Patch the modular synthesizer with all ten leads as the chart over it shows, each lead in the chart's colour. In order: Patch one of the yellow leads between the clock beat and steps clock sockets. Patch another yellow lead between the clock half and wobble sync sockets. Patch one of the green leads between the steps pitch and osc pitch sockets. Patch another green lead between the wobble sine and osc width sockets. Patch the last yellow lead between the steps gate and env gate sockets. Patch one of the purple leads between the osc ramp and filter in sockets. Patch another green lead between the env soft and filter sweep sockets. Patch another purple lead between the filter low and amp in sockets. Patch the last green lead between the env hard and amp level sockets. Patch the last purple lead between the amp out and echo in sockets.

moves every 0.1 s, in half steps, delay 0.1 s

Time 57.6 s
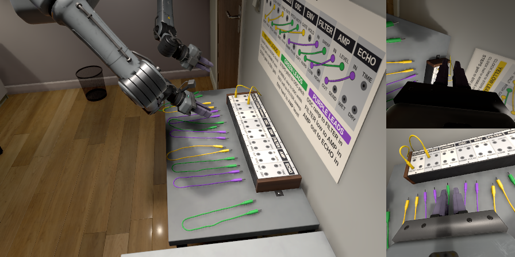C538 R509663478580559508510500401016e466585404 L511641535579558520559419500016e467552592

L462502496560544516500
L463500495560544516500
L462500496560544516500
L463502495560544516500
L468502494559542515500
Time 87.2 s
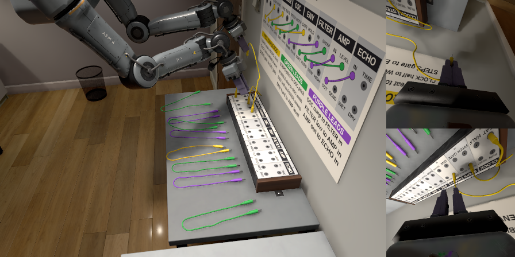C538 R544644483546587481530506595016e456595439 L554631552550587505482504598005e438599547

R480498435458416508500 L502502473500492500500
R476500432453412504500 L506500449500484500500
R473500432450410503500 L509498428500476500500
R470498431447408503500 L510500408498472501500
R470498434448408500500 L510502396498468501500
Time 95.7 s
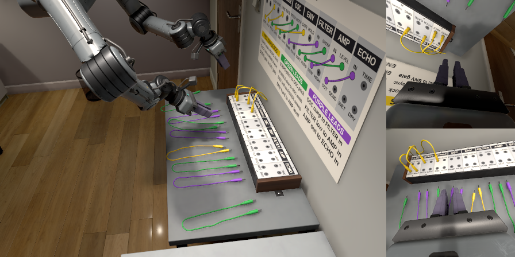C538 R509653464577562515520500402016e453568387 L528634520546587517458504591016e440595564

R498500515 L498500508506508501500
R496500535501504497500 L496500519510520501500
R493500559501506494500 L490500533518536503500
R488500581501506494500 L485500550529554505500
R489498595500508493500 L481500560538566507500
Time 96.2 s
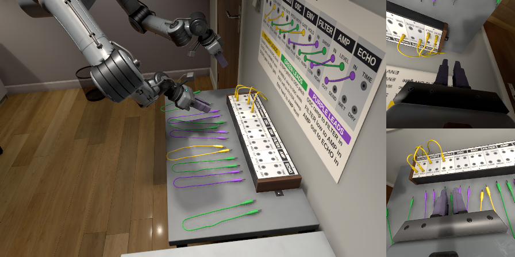C538 R507653474579560514517500401016e455573393 L526633526548586517479493597016e438596570

R486498601500508493500 L478498562544576505500
R486498604502508492500 L473498562549582502500
R486500601502510492500e511542628 L471498563550582501500
R485502600500510493500 L470500562553580502500
R490506592500508493500 L470498562557578500500
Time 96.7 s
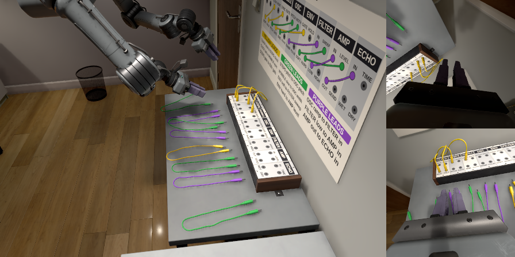C538 R503653505584554507508500400016e459589431 L519633545559580515553448566016e421597597

R490516577500506493500 L471498559558578498500
R493534552500504496500 L472498546559576500500
R497548528 L473498532559574500500
R498556508 L477496517561574499500e525424577
R499558503 L478498507563572498500e545420559
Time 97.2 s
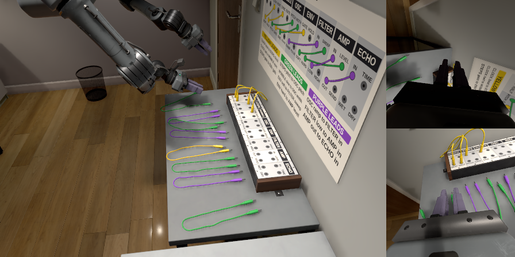C538 R502661518586551504505499400016e452594446 L511632556569572512573432488016e418585618

R499550498500500500500 L477498501563568495500e557424542
R499538498 L477500498563564495500
R500522500 L478502495566564496500
R499510498 L481506496567562498500
L483516496563554498500
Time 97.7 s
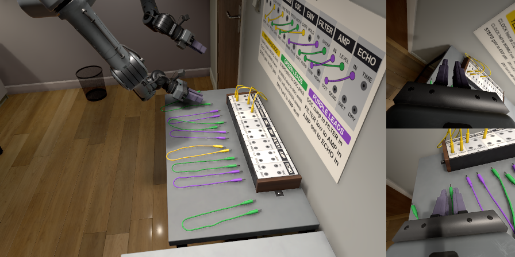C538 R501672518586550504505499400016e446598448 L505632556578562506532468411016e435564628

L486530497556546498500
L492548498539532499500
L494562499523520499500
L494572499512510500500
L497576499
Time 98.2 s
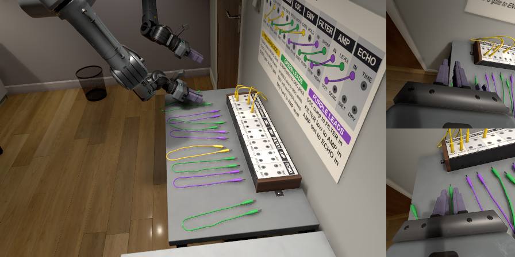C538 R501672518586551504505499400016e446598448 L503644556581559504506499400016e441564623

L499574498
L500568500500500500500
L498554501
L497538499
L500522500
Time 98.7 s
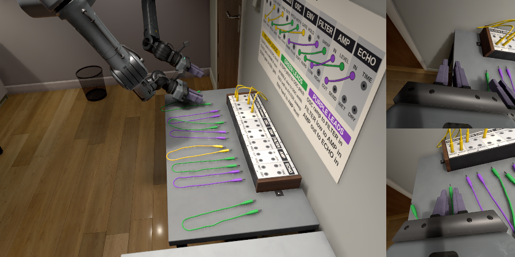C538 R501672518586551504505499400016e446598448 L503661556581559504505500400016e440574616

L500510500
hold
hold
R503502501
R508504502
R511510502500502500500
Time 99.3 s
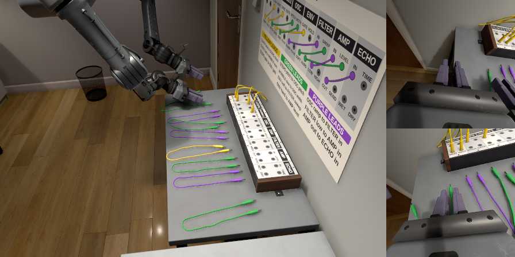C538 R502672518586551504505499400016e446598449 L503664555581559504505500400016e440575615

R513516501
R509520504
R507522503
R503518501
R502512499
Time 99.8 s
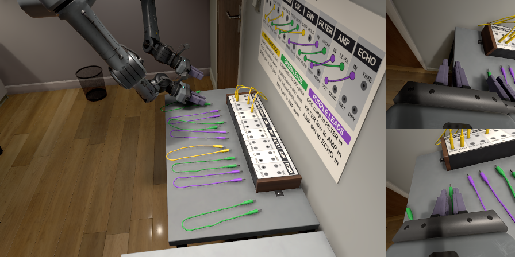C538 R505676518586551503504499400016e444599451 L503664555581559504505500400016e440575615

hold
R500502500
R500502500500500500484
hold
hold
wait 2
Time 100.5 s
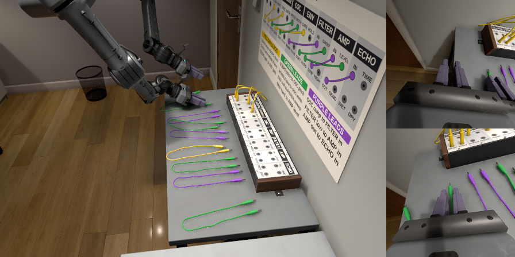C538 R505678519586550503504500400006e443599452 L503664556581559504505500400016e440575615

hold
hold
hold
R499494498
R499484498
R500466496499498503500
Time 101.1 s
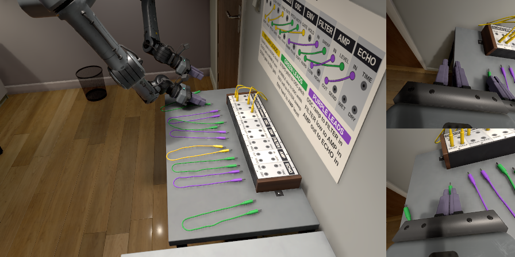C538 R504677518586551503504500400005e444599451 L503664555581559504505500400016e440575615

R501454490498494508500
R499452477497486518500
R496454464498478527500
R495466458496472531500
R492480458494470532500
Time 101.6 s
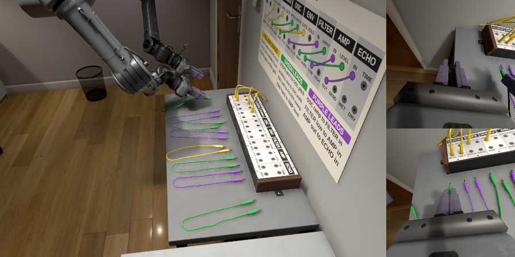C538 R504665512576564512517499401005e452593425 L503664555581559504505500400016e440575615

R490494459494472532500 L498500497500496500500
R491502460492474529500 L495500492501488497500
R492504469492482521500 L487500480502472496500e519534440
R495504482496490512500 L478500469501460494500
R497502492499496506500 L474504467503456493500
